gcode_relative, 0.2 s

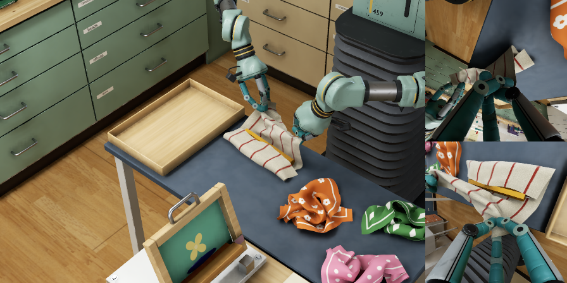R 548 -133 83, 16 56 -81, -35 -73 -58, 0, tips 0 -6 148, 5 3 149, -7 6 150. L 613 37 105, 0 -48 -88, 46 78 -43, 31, tips 0 -19 134, -4 22 134, 30 0 127. Base. Camera 1747 852 1324, -53 -53 -66, -68 73 -5

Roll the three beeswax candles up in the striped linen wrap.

T1 G91 G1 X2.6 Y-4.5 Z2.7 A0.2 B4.7 C-3.0 S23.7
T2 G91 G1 X1.6 Y-0.1 Z-1.3 A0.3 B1.8 C1.9 S47.0
